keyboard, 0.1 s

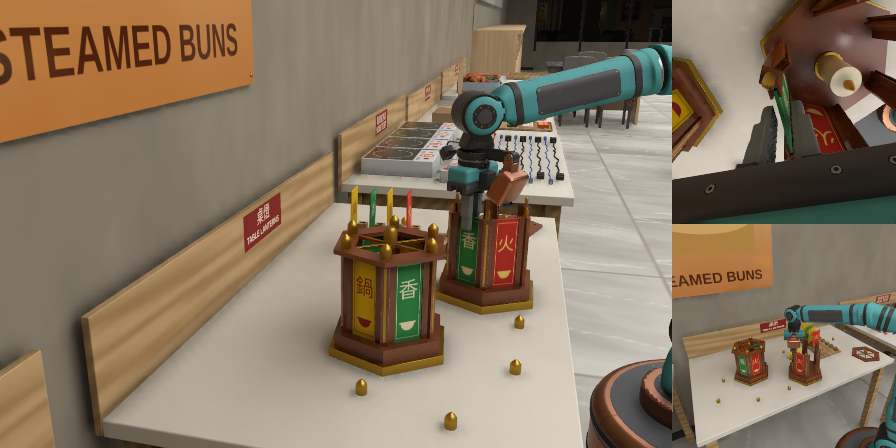R 275 400 1308, 0 100 0, 72 0 70, 16. Camera 580, 0 29 96, 100 0 0

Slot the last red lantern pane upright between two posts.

> a1 r16 w5 e1
